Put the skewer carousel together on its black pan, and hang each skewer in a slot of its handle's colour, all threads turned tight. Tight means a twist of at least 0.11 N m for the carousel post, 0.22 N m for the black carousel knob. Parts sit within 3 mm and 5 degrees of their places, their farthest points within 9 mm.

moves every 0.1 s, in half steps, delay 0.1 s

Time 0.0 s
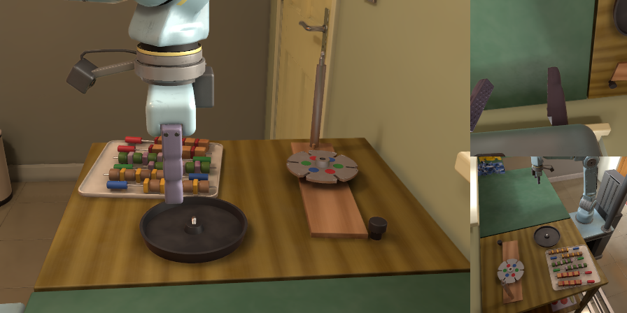C525 R486561372501600500488500599072e406520385

hold
B500503500
B500509500
B500519500
B501528500
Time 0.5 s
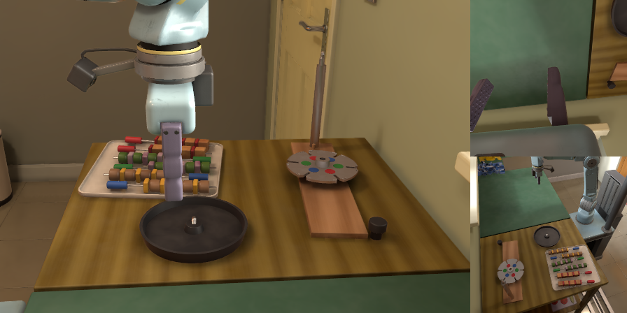C525 R486561374501600500488500599072e406520387

B501537499
B501545499
B501551499
B501556499
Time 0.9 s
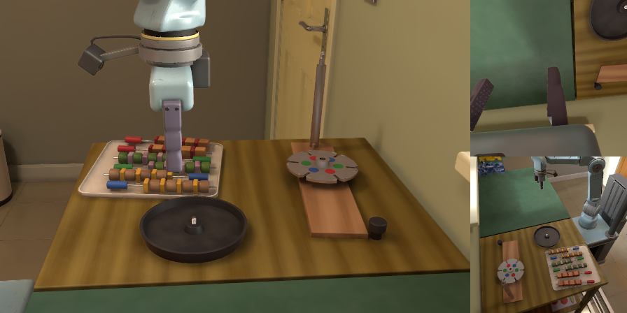C525 R484561392501600500488500599072e404520402

B501561499
B501564499
B501566499
B501566499
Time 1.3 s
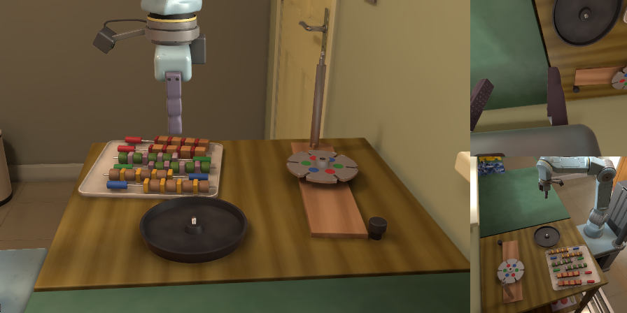C525 R481561418501600500488500599072e402520428

B501565499
B501563499
B501559499
B501554499
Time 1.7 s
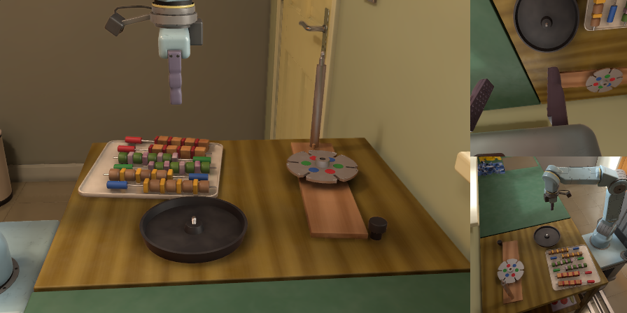C525 R478561446501600500489500599072e399520456

B501547500
B500540500
B500533499
B501524499
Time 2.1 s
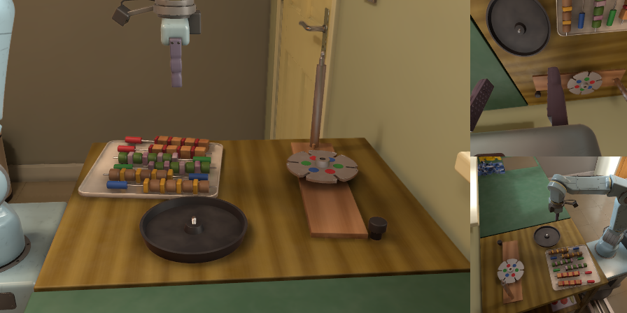C525 R476561466501600500489500599072e396520478

B500515500
hold
hold
hold
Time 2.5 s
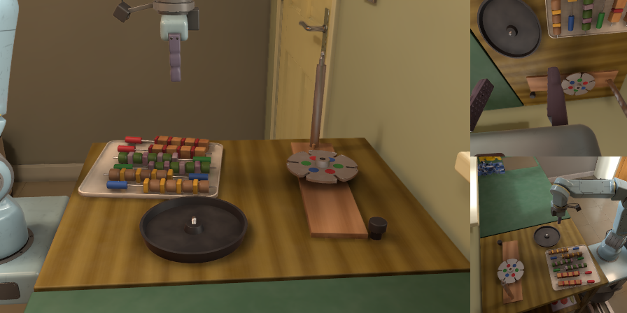C525 R475561471501600500489500599072e396520485

hold
hold
hold
hold
R510498508499516504465
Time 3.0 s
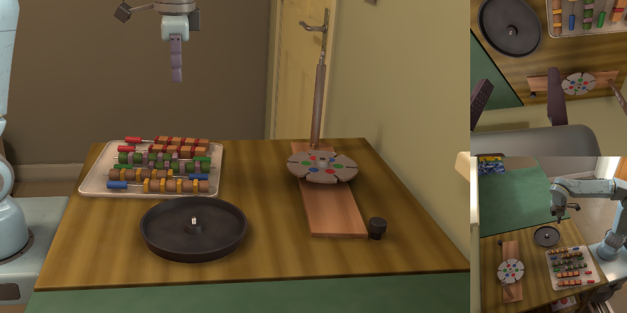C525 R476561471501600500489500599072e396520485

R524496517500534510500
R541498532501548514500
R549500541501556516500
R549506547503560516500
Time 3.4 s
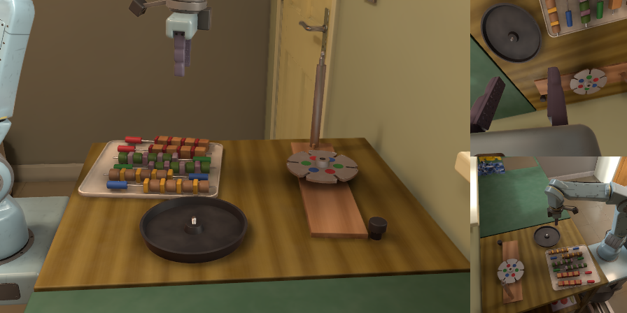C525 R481560475494600501511500599050e405523490

R545512548507560515500
R532520546509560514500
R524528546509558514500e541528530
R514534546511558512500e526524535
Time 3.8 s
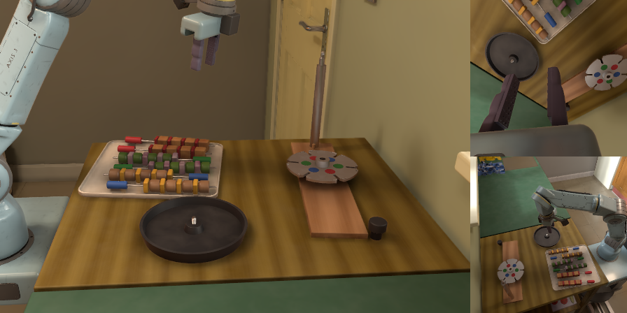C525 R490563485485598510554500584037e420531497

R511538545513558512500e514520538
R511540543514556509500
R515538542514556507500
R522532545514556507500
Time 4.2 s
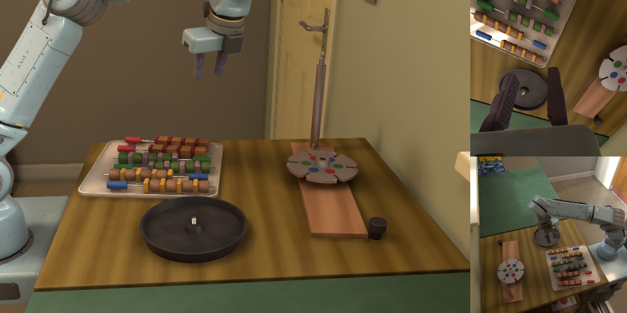C525 R493571495484595526585500553037e424535505

R532524544515556505500
R548518545515554503500
R561508547515552501500e542556542
R579496547514552499500e552564534
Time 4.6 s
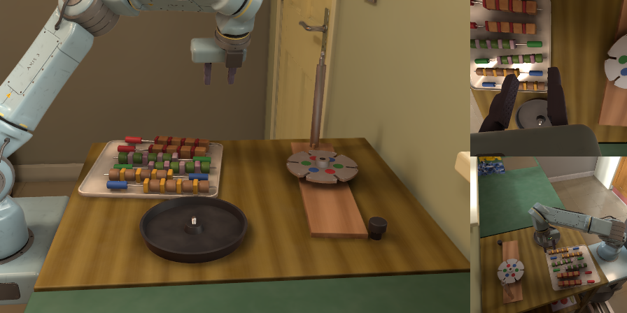C525 R500576505494591541599500514037e428543515

R592486550514552497500e557560517
R600478547514548497500e557556498
R603474544513546495500e562556485
R600472538513542493500
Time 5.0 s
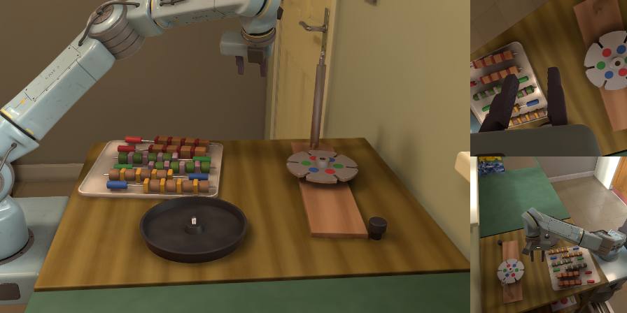C525 R519574516512586549597500475037e440556519

R593470534511538494500
R581474528511536494500
R570478524509534492500
R562478522508534490500
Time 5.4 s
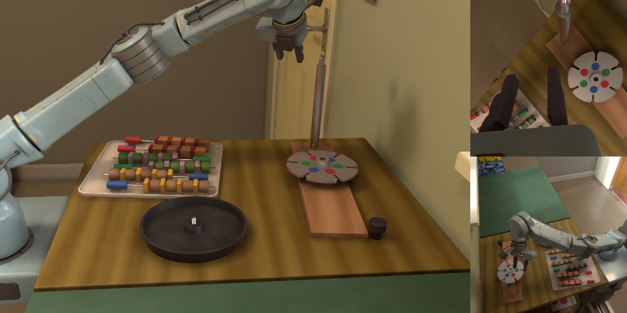C525 R539568524529582549585501448037e453566511

R550482514509532492500
R537488509509530492500
R519492504505520493500
R507494503501508496500
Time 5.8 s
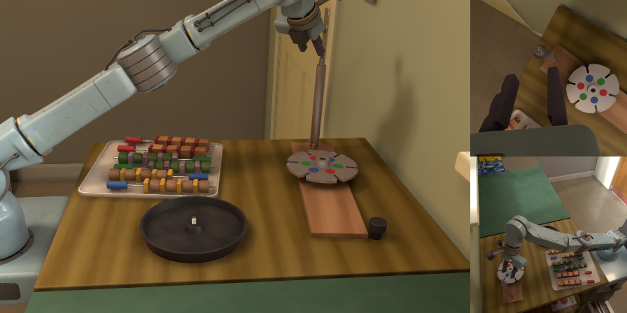C525 R549565528544578545570501429037e457568505

hold
hold
R508526509
R518552517
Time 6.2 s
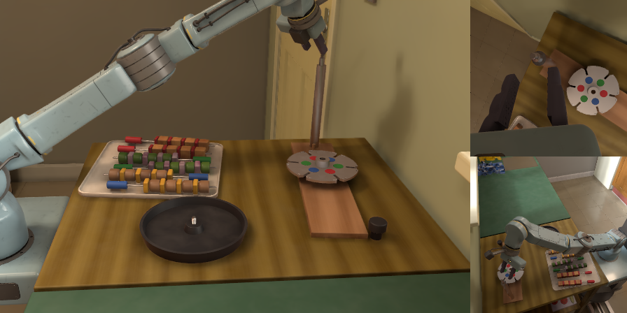C525 R550565528547577544568500426037e456568506

R521562520
R518552517e505534525
R513540514e508528517
R510528510500500500484e502522512
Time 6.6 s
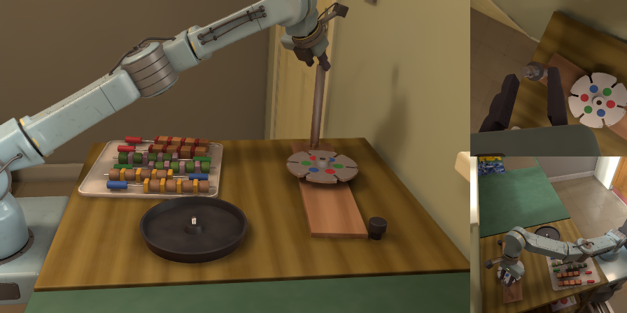C525 R554576532547576544568500427037e457574513

R501514506e500510510
R499504504
R498500502
hold
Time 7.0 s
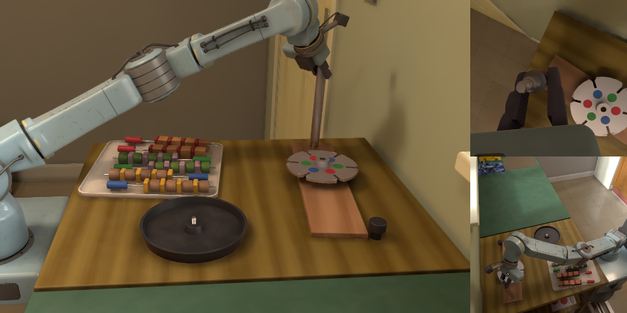C525 R555580534547576544568500427022e457577515

hold
R500498500500500500490
R500498500500500500490
R500500500500500500490
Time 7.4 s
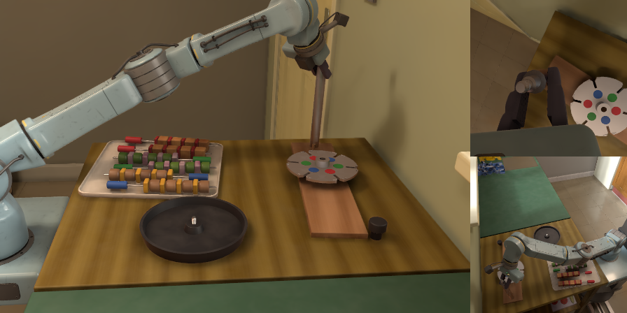C525 R555580534547576544568500426022e457577515

hold
hold
hold
R500498500
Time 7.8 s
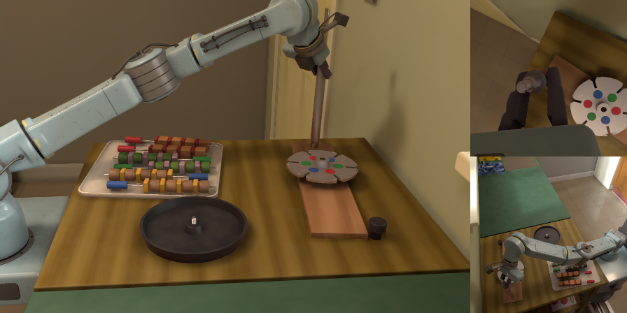C525 R555580534547576544568500426021e457577515

R498490500
R498478500
R500462500
R497456496
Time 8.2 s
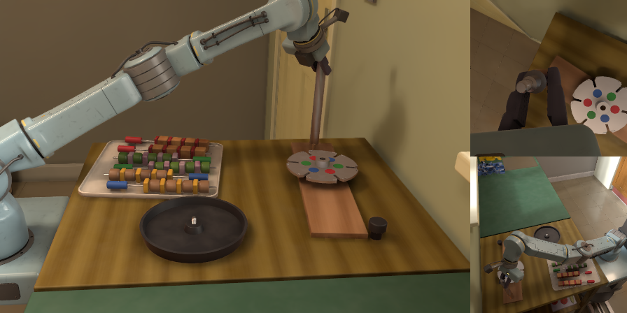C525 R554577534547577544568500426021e457576513

R481464486500490500500
R463478479500482500500
R448486468500480500500
R435488454500480500500e468486552
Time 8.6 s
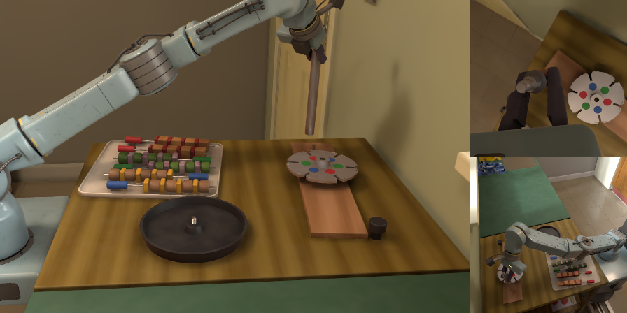C525 R549570530544576548574500433021e457571510

R428490439500480500500e465476540
R426494430500480500500e462462524
R425496426500480502500
R428500421498482502500
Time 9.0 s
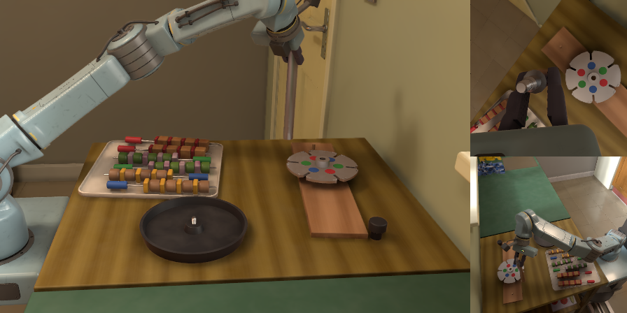C525 R534568517537576554583499444021e449565519

R432502418498482502500
R436502417500482502500
R441504412500482502500
R444504407498480500500
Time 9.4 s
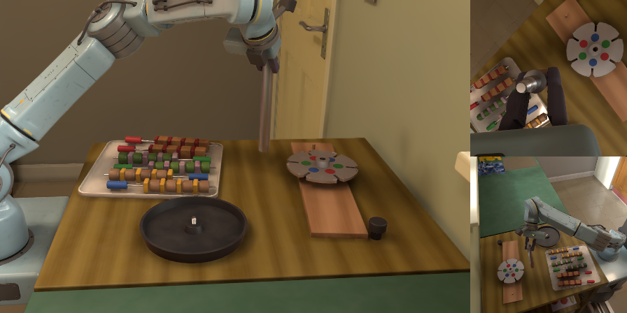C525 R520568499529576558590500456021e440552514

R447504405498480500500
R449504404500480502500e487462427
R452504408500480502500
R454504405500480500500
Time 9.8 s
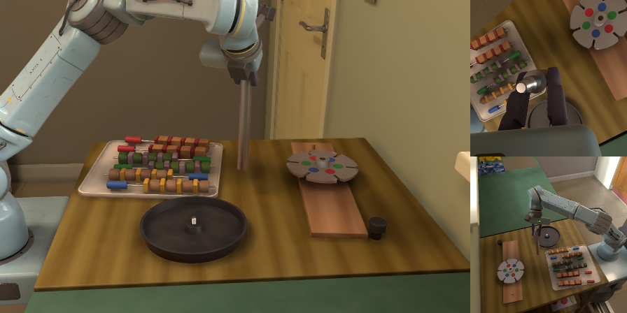C525 R509569478519576562595500470021e436542499

R452502406500480500500
R450502408500480500500
R444502409500476500500
R439504413500472500500
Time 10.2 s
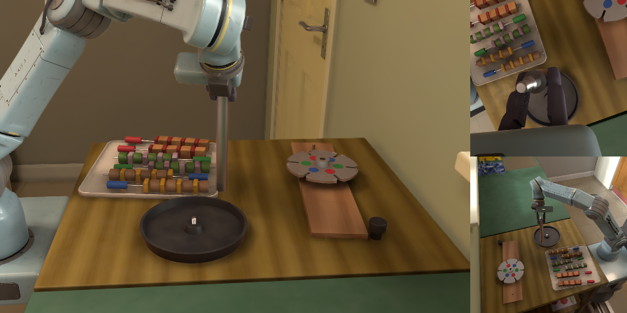C525 R498570457510576564599500485021e433536481

R443506422500472500500
R459510451500476500500
R477512478500482502500
R492508493500490502500
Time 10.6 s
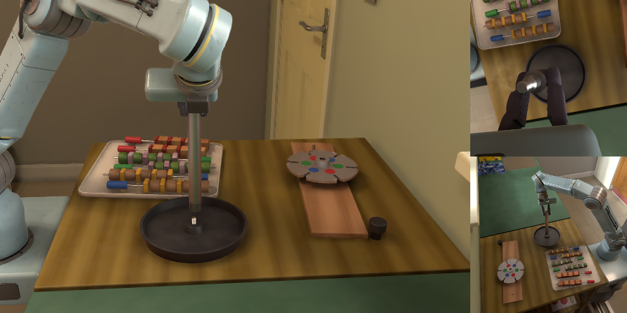C525 R488572443498576565600499504021e428533465

hold
hold
R504504499
R505510495
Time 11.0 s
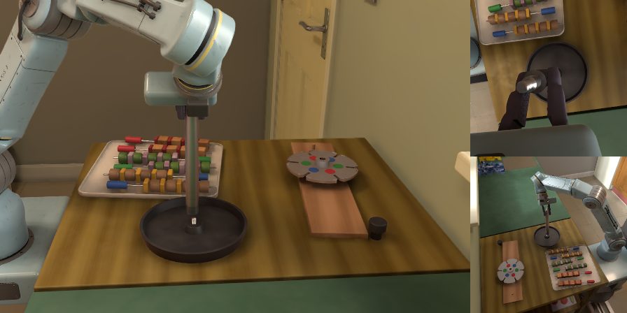C525 R487572443495576565600500507021e428534463

R503508495
hold
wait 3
R500502500
R502506500
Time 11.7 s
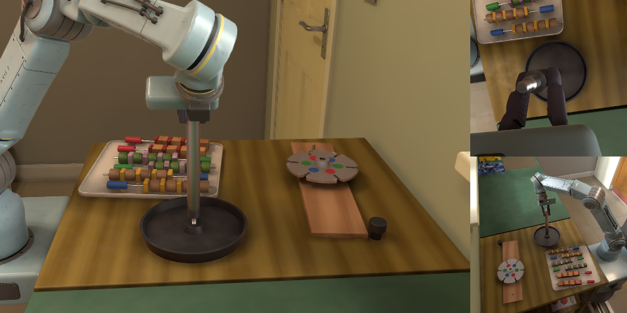C525 R488574442496576565600500507021e429534463

R502512500
hold
hold
hold
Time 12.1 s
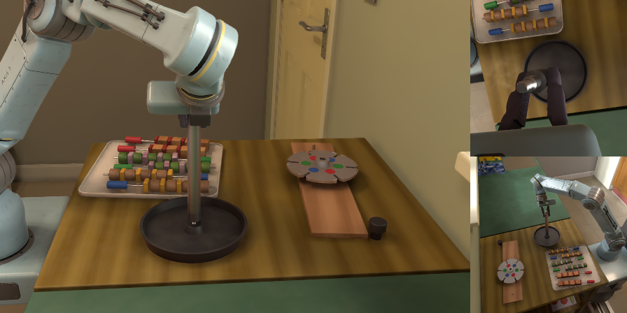C525 R488576442495576565600500507021e430535463

R498504500
R498508500
R500508500
R502506498500504500500
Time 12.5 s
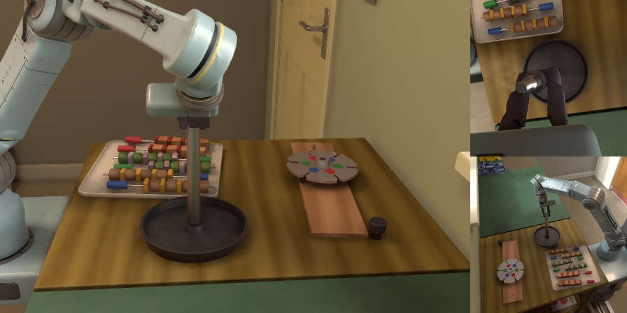C525 R488577442496576565600499507021e430535464

R502506498500522502500
R503506495498542502500e501498545
R503506495498550502500
R503506495498548500514
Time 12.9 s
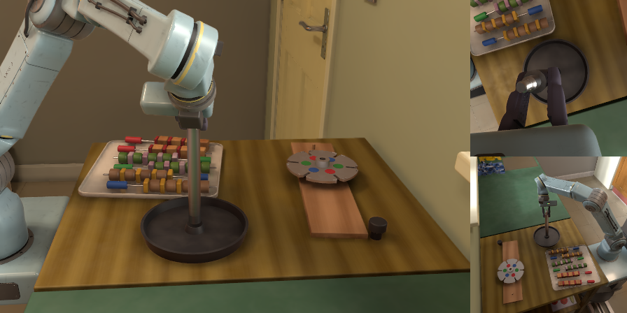C525 R488577442510576564599499486021e430534469

R507504494500532500500
R511500496498508502500
R506498501493470504500e512508479
R500500508488438502500
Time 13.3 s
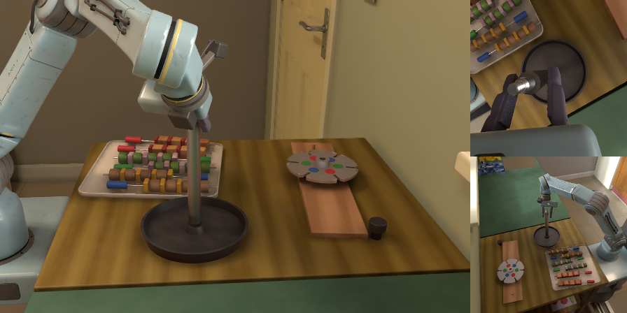C525 R490577441518577561596500472036e430534474

R498502511488422500500
R496500509485416499500
R494500509485412495500
R492500510484410493500
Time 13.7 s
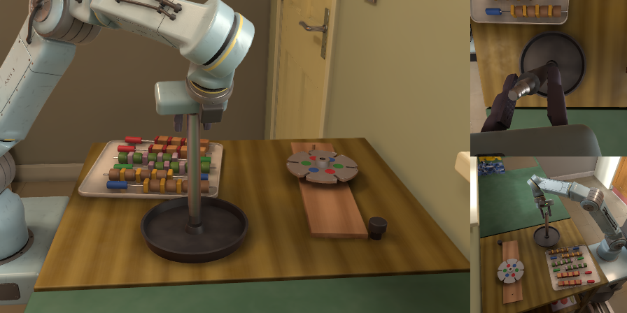C525 R489577443484583553595500530036e432536465

R489500508486408491500e502502500
R489500506487410488500e497496515
R489500504491410488500
R486500503493410485500
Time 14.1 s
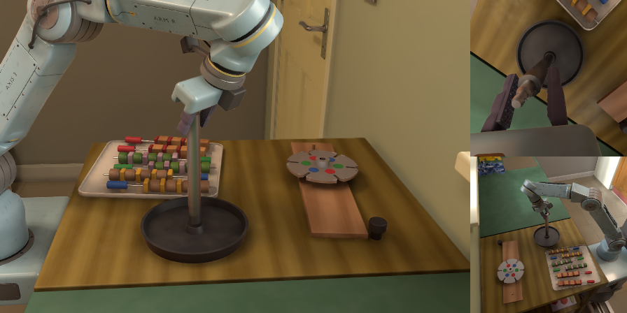C525 R487577444463590524554499584036e432536464

R488500500494408483500
R488500500498410482500
R487500497501408484500
R489500496503410483500
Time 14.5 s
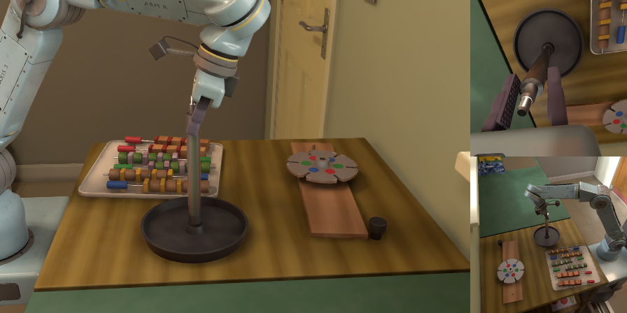C525 R484577444468595497487499599036e424531468

R491500494507412484500
R490500492509410486500
R492500489512410487500
R494500491514410489500
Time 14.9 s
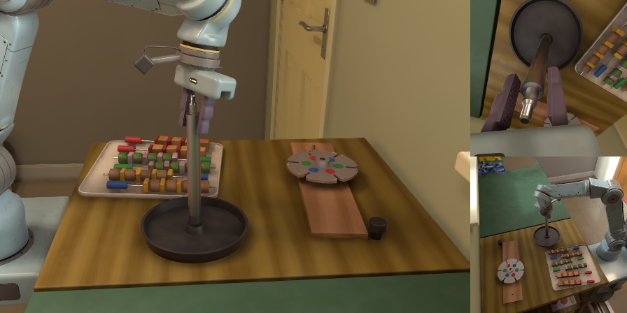C525 R482577443486598485426499568036e412525469

R498500488516410490500
R498500488517412494500
R500502488516414497500
R500502490516416501500
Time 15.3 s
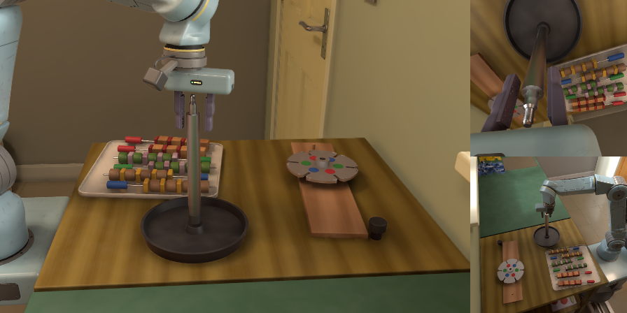C525 R482577441499600492400500507036e404522467

R500500490515428501500
R501500494508458500500
hold
hold
